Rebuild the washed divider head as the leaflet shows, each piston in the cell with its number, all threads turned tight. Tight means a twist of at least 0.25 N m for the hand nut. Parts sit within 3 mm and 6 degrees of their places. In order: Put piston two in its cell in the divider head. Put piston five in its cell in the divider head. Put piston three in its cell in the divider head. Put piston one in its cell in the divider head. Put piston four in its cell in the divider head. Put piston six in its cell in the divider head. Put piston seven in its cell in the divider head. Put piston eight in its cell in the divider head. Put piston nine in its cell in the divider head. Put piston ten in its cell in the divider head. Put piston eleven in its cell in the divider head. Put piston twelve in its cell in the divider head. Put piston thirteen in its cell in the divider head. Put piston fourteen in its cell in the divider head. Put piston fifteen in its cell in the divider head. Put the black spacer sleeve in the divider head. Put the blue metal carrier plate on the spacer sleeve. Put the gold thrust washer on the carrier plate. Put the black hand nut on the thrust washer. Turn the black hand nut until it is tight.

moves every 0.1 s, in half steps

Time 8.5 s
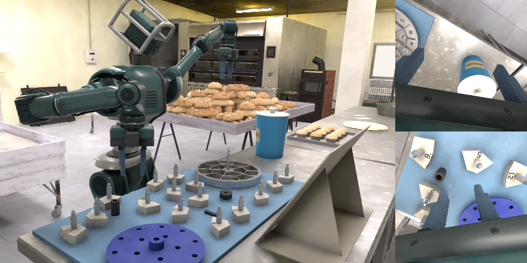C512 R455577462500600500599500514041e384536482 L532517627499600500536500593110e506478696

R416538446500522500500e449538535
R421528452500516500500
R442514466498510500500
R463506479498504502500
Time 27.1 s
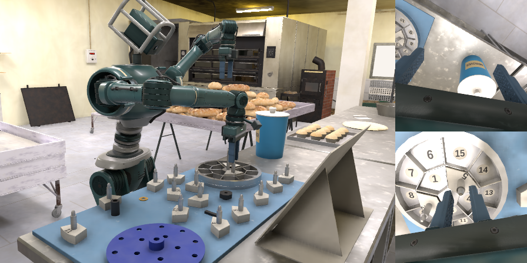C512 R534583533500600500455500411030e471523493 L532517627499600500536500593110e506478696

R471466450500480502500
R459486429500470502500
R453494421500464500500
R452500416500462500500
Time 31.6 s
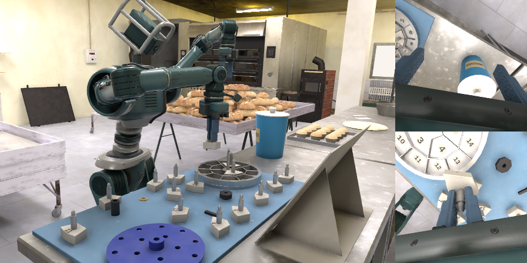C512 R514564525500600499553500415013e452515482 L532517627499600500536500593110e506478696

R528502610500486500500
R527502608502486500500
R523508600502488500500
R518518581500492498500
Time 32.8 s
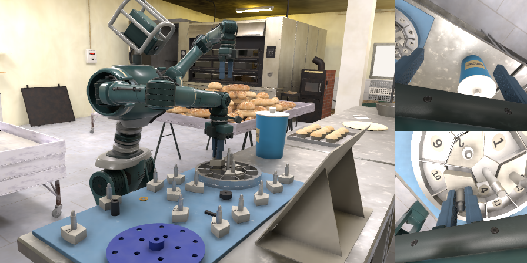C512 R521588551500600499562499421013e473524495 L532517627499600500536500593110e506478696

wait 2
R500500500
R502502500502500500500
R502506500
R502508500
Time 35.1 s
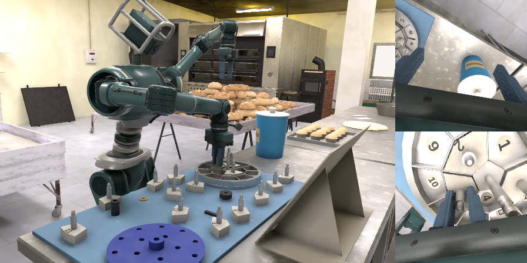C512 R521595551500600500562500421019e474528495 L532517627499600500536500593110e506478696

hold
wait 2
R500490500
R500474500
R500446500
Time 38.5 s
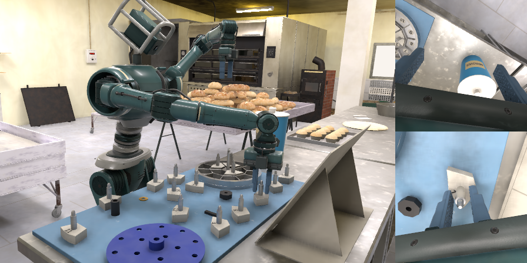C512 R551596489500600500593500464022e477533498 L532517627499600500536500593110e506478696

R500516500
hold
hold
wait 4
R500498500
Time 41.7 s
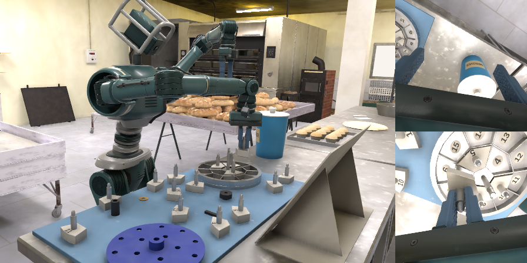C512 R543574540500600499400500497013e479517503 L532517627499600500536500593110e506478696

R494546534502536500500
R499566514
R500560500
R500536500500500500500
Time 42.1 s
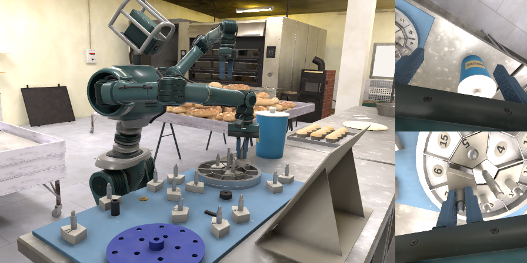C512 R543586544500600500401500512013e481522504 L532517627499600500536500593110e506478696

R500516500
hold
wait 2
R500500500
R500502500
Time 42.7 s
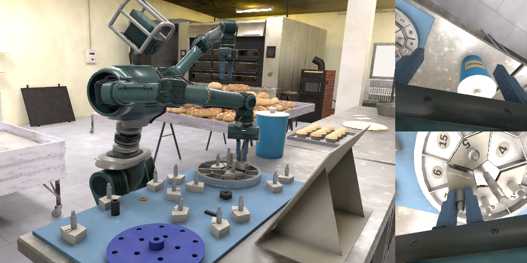C512 R543587544500600500401500512013e481523504 L532517627499600500536500593110e506478696

R500506498500502498500
R500510498
R498510498
R500510500
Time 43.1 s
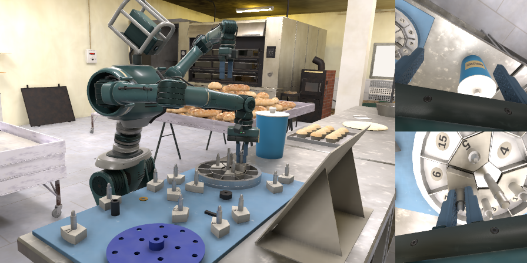C512 R543589544500600500401500513013e481524503 L532517627499600500536500593110e506478696

R500510500
R500512500
R500510500
R500510500
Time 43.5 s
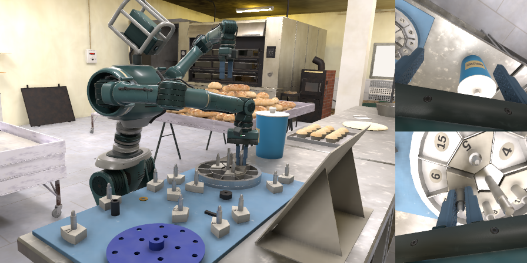C512 R543592544500600500401500513013e481525503 L532517627499600500536500593110e506478696

R500510500
R500512500
R500510500
R500508500
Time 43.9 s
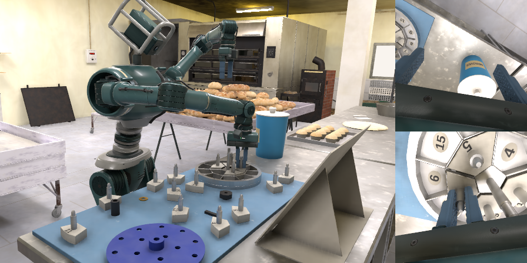C512 R543594544500600500401500513013e481526503 L532517627499600500536500593110e506478696

hold
hold
R500500500500500502512
hold
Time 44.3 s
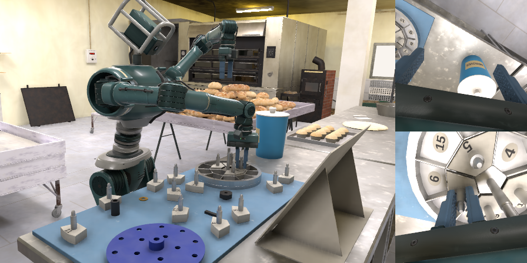C512 R543595544500600500401500513016e481527504 L532517627499600500536500593110e506478696

hold
R500498502
R500484500
R500464500
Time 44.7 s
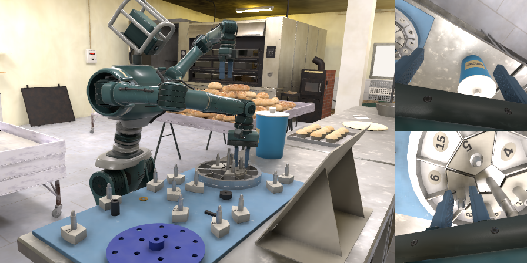C512 R543594544500600500401500513025e481526504 L532517627499600500536500593110e506478696

R498442496
R495434488500500500515e489460491
R489444457
R481466425
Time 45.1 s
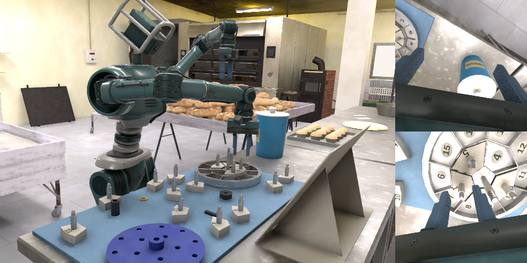C512 R541581538500600500401500513039e479519501 L532517627499600500536500593110e506478696

R475486402
R473494394
R471500392
R471500392
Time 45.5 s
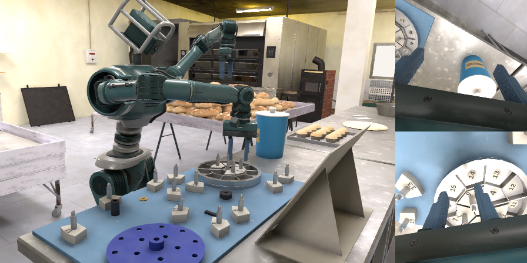C512 R535579516500600500401500513040e467519490 L532517627499600500536500593110e506478696

R471500392
R473500392498500500500
R471500392
R471500392
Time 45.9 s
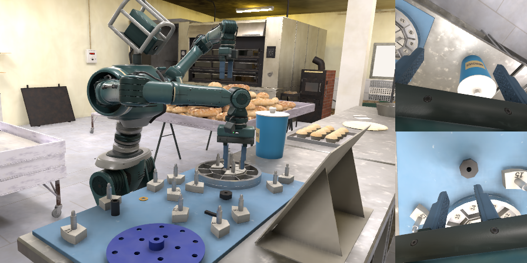C512 R529579494500600500401500513040e456521483 L532517627499600500536500593110e506478696

R471500392
R473502392
R473506394e475500488
R471508392
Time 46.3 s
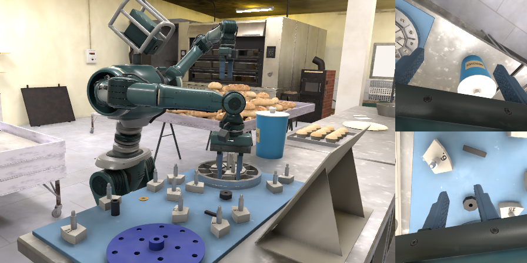C512 R522580471500600500401500513040e449522479 L532517627499600500536500593110e506478696

R473510394
R471516396
R475514402
R478510412
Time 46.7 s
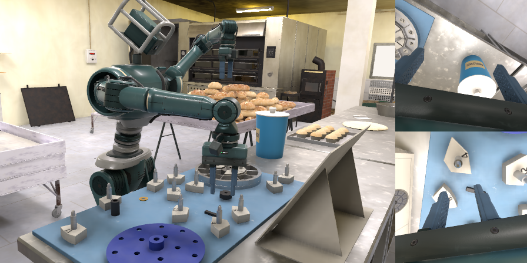C512 R516583450500600500401500513040e448524479 L532517627499600500536500593110e506478696

R484506437
R491502463
R497500486
hold
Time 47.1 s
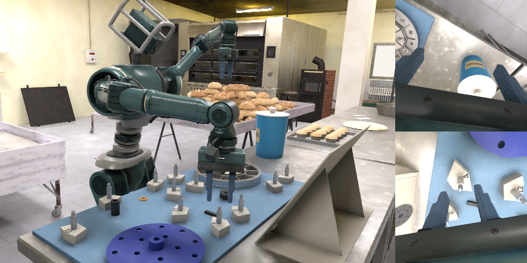C512 R514583443500600500401500513040e449525479 L532517627499600500536500593110e506478696

hold
R502514500500500500495
R502530500500500500490
R502552502
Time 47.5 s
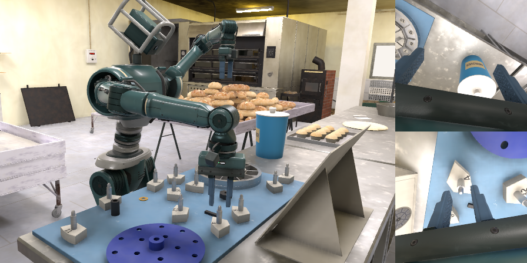C512 R515587443500600500401500513030e450526479 L532517627499600500536500593110e506478696

R502564502500500500496
R500556502
R500538500
R500516500
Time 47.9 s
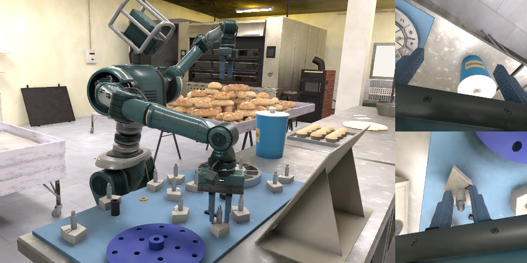C512 R515598443500600500401500513026e451531480 L532517627499600500536500593110e506478696

hold
R500500500
R500500500500500500474
hold
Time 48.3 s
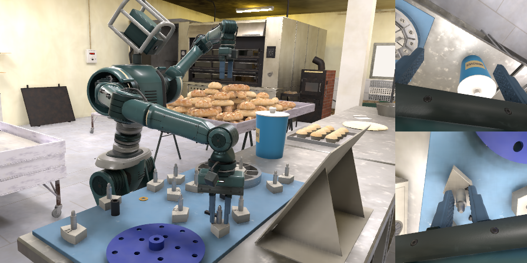C512 R515598443500600500401500513019e451531480 L532517627499600500536500593110e506478696

hold
hold
R500496500
R500482500
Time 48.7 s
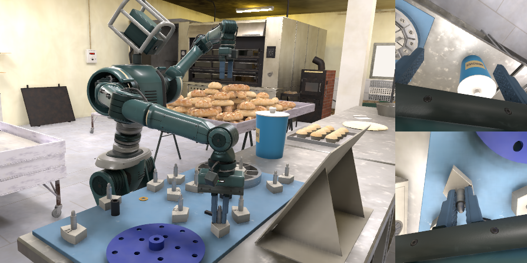C512 R515598444500600500401500513013e451531480 L532517627499600500536500593110e506478696

R500460500
R501428508500496500500
R501406520500494500500
R503406544500490500500
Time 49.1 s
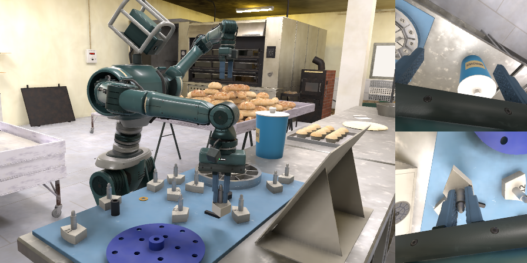C512 R515585445500600500401500511013e449526479 L532517627499600500536500593110e506478696

R503420570500488500500
R503448594500486500500e476470492
R505474607500486500500
R506492613500486500500
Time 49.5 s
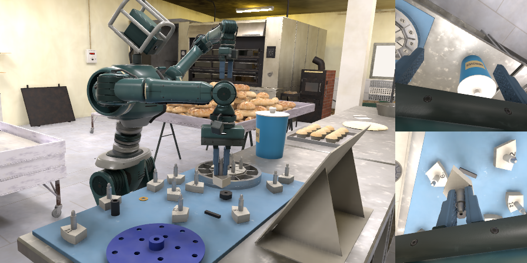C512 R516573466500600499400500500013e443520477 L532517627499600500536500593110e506478696

R506498615502486500500
R506500617502484502500
R506500615502484502500
R506502617502486500500
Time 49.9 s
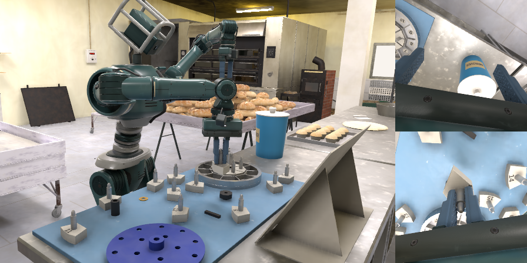C512 R518573487499600499400499490013e444519478 L532517627499600500536500593110e506478696

R506502617502486500500e527490512
R506500615502486500500e535486516
R506498613500486500500e539488519
R506500613500486500500e547490523
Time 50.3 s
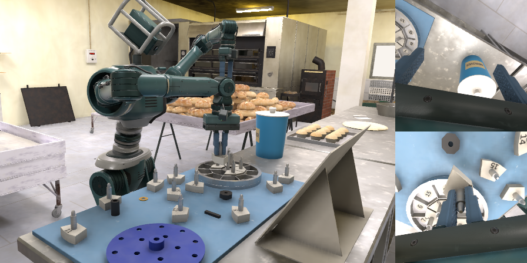C512 R519573511500600499402500480013e451517481 L532517627499600500536500593110e506478696

R504504613502486500500e550490528
R504514611502486500500
R505530601502488500500
R503550568500492500500
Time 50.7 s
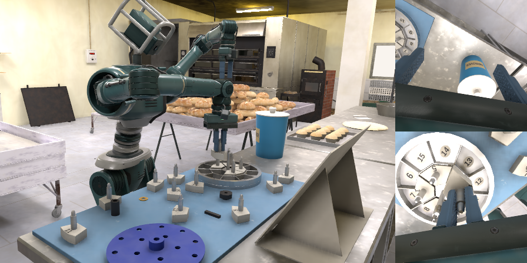C512 R521577535500600500404500470013e462516487 L532517627499600500536500593110e506478696

R502564534500496500500
R499554510
R500536502
R500516500
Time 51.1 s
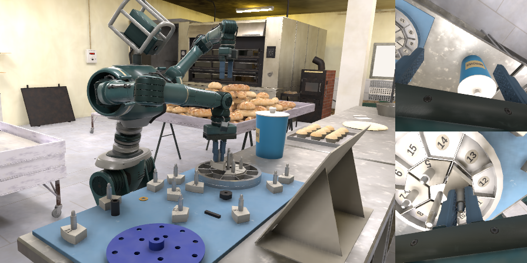C512 R521587537500600499405500469013e466521489 L532517627499600500536500593110e506478696

hold
hold
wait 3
R500502500
R500504500502500500500
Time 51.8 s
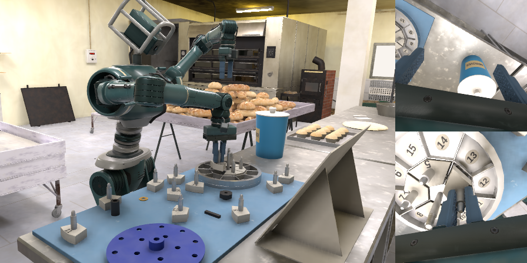C512 R521588538500600499405500469013e466521489 L532517627499600500536500593110e506478696

R500508500
R500510500
R500512500
R500510500
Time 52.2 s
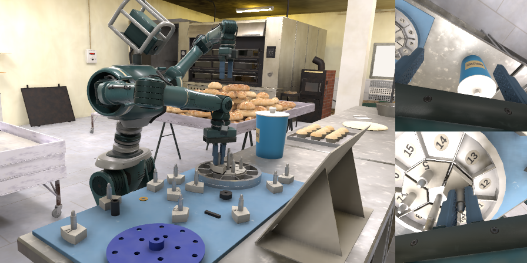C512 R521590537500600500405500469013e466523489 L532517627499600500536500593110e506478696

R500510500
R500510500
R500512500
R500510500
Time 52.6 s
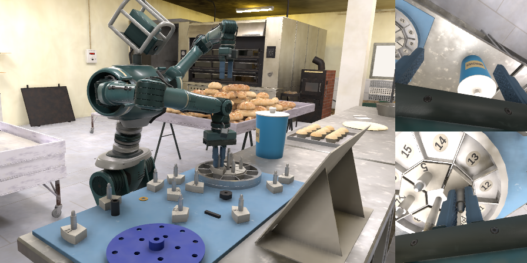C512 R521592537500600500405500469013e466524489 L532517627499600500536500593110e506478696

R500510500
R500510500
R500510500
R500506500
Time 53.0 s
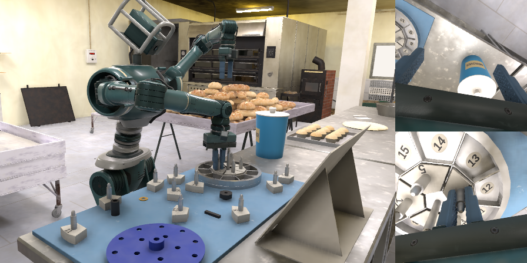C512 R521595537500600500405500469013e466525489 L532517627499600500536500593110e506478696

hold
hold
hold
R500500500500500498512
hold
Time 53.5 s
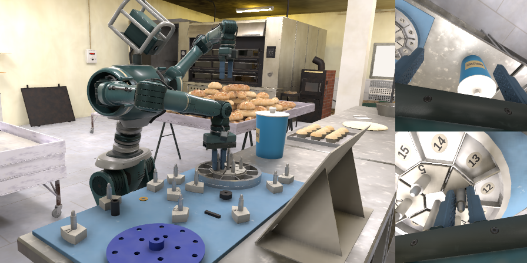C512 R521595537500600500405500469018e466525489 L532517627499600500536500593110e506478696

hold
R500498500
R500484500
R500468500
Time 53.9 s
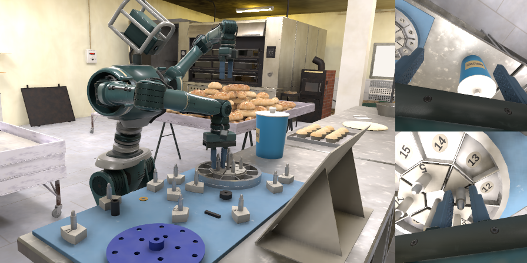C512 R521592537501600500405501469025e466524489 L532517627499600500536500593110e506478696

R500448496
R501440486498500500515
R507450458
R511470427500504500500
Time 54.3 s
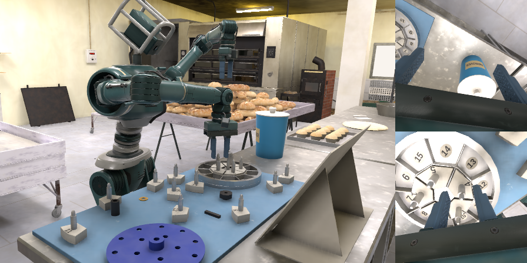C512 R522582532501600500405501470040e464520487 L532517627499600500536500593110e506478696

R515486405500506502500
R515496397500506500500e465498480
R515500395500506500500
R515500395500508500500
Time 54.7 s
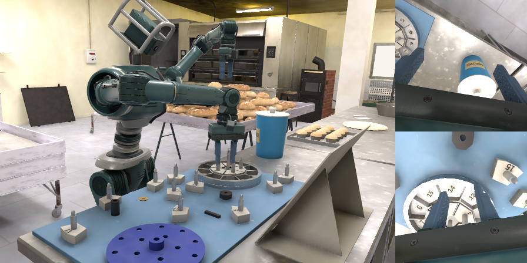C512 R524581513501600500404501474040e456520483 L532517627499600500536500593110e506478696

R515500397500508500500
R515502395498506500500
R515504395498506500500
R515508395500506500500
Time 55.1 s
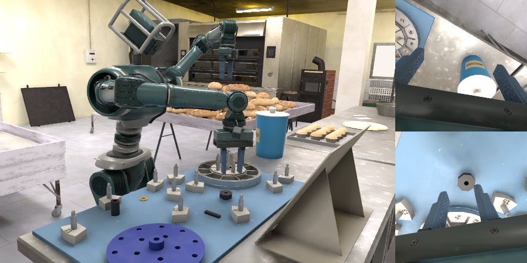C512 R527581488500600500402500479040e453522481 L532517627499600500536500593110e506478696

R515510397500506500500
R517510397498506500500
R515508405498506500500
R512508419498506500500
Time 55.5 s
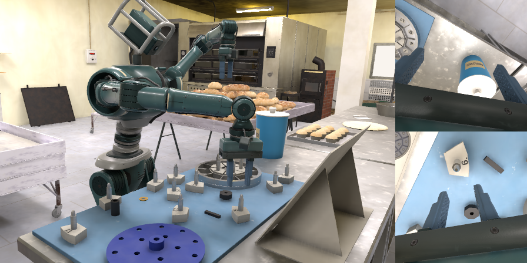C512 R530583468500600501401500483040e457524483 L532517627499600500536500593110e506478696

R510504441
R506502466
R503500486
hold
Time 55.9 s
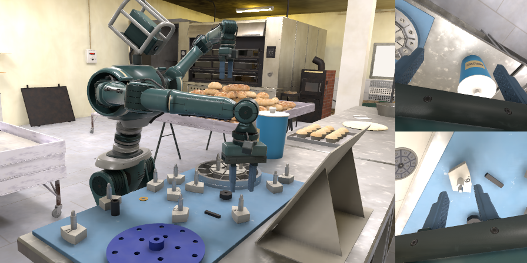C512 R531583461500600500401500484040e460525485 L532517627499600500536500593110e506478696

R502500500
hold
R502502500500500498495
R502514502
R500528504500500500493
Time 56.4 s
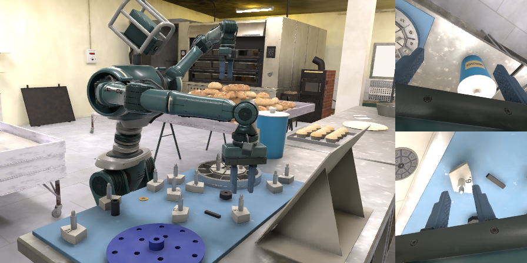C512 R531585461501600500401501484035e460526485 L532517627499600500536500593110e506478696

R500550506
R502562506500500500495
R500556504
R500536500500500500474
